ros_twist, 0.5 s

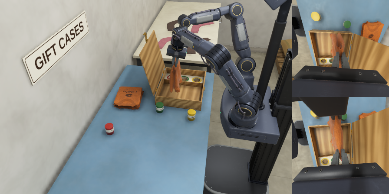R 487 -129 322, 14 14 -98, 99 0 14, 6. L 485 -18 322, 13 -14 -98, 99 -1 14, 7. Base. Camera 275 1313 1113, 23 -76 -61, -97 -26 -5

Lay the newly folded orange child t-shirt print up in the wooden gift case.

right_twist: {linear: {x: 0.000, y: -0.001, z: 0.000}, angular: {x: 0.00, y: 0.00, z: 0.00}}
right_gripper: {position: 0.004}
left_twist: {linear: {x: 0.000, y: -0.001, z: 0.000}, angular: {x: 0.00, y: 0.00, z: 0.00}}
left_gripper: {position: 0.004}
cmd_vel: {linear: {x: 0.000, y: -0.072}, angular: {z: 0.000}}
